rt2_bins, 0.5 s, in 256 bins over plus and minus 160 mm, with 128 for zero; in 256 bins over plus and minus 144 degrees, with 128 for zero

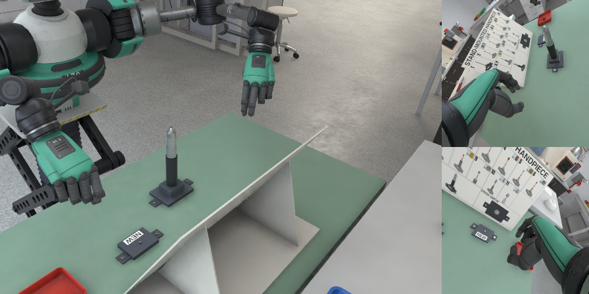R 530 -237 153, 3 6 -100, 100 0 3, 11, tips 17 28 106, 17 66 107, 7 44 74, -10 40 66, -21 40 59. L 556 230 187, 0 -1 -100, -58 82 -1, 30, tips 15 -24 124, 24 -69 125, 7 -69 125, -10 -40 66, -21 -39 59. Base. Camera 1066 -528 656, -51 66 -55, 76 64 6

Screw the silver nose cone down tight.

0 128 128 128 128 128 128 226 128 128 128 128 128 128 128 128 128 128 128 128 128 128 128 109 49 157 128 128 128 176 128 128 128 128 128 128 128 128 128 128 128 128 128 128 128 128 128 128
